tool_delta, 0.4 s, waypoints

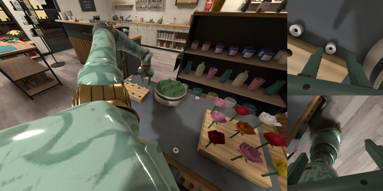R 336 209 -184, 0 100 0, 34 0 -94, 110. L 15 436 624, -1 100 1, 95 1 -32, 46. Base. Head 70 43. Camera 511, 0 68 74, 100 0 0

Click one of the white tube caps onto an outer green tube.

R500500500 L492491511500500524500 B500500500 E500500
